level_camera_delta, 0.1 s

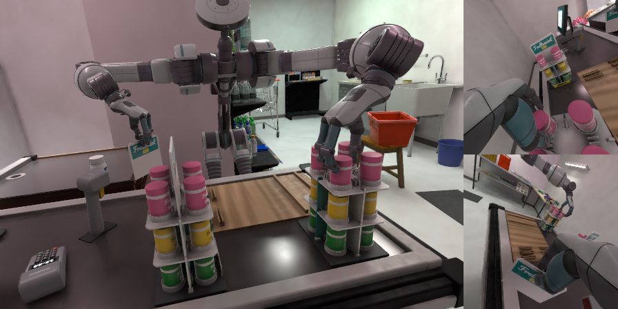R -356 242 969, 8 100 -4, 87 -8 -48, 0, tips 21 48 153, 30 67 154, 6 67 154. L 236 217 566, 0 100 1, 88 -1 48, 53, tips 21 -21 153, 30 -95 154, 5 -94 155. Camera 469, -2 31 95, 100 7 0

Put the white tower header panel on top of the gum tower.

R532486482500499500500t502516494i500489495m500495498 L502472502500499500501t500500500i500500500m500500500
